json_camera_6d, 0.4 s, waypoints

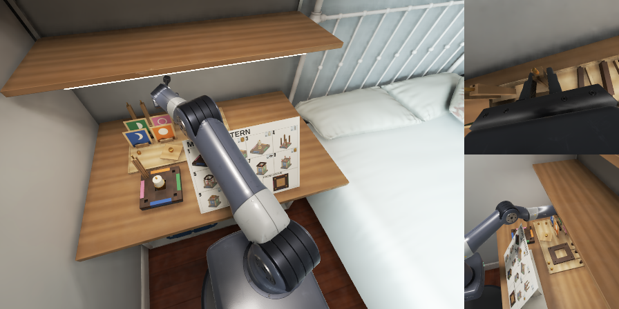R -310 -250 952, -21 -12 97, 96 -22 18, 24. Base. Camera 735, 0 -60 -80
{"arm": {"position": [-0.310, -0.250, 0.952], "rotation": [-0.197, -0.968, -0.157, 0.958, -0.224, 0.178], "gripper": 0.024}, "base": [0.000, 0.000, 0.000]}

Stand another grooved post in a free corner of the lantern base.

{"arm": {"position": [-0.311, -0.256, 0.946], "rotation": [-0.195, -0.968, -0.159, 0.958, -0.223, 0.179], "gripper": 0.000}, "base": [0.000, 0.000, 0.000]}
